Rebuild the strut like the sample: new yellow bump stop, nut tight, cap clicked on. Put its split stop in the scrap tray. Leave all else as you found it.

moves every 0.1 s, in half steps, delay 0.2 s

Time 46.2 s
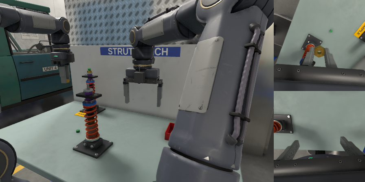C516 R507556390500600500595500468110e541489319 L419545428500600500509500600026e404486352

L470568512502536500500
L478576508502536500500
L484584504500536500500
L492592502500536500500
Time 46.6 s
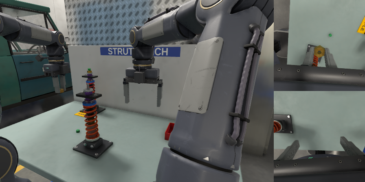C516 R507556390500600500595500468110e541489319 L411559432500600500536500593026e402489355

L498598500500538500500
L500598498502538500500
L500600498502536500500
L500602498500536500500
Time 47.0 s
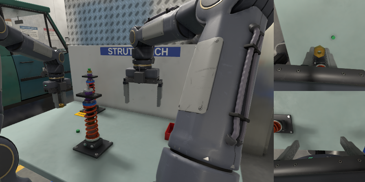C516 R507556390500600500595500468110e541489319 L410580433500600500560500580026e402492361

L502600498500536500500
L502594498502534500500
L500586498502532500500
L500564498500522500500
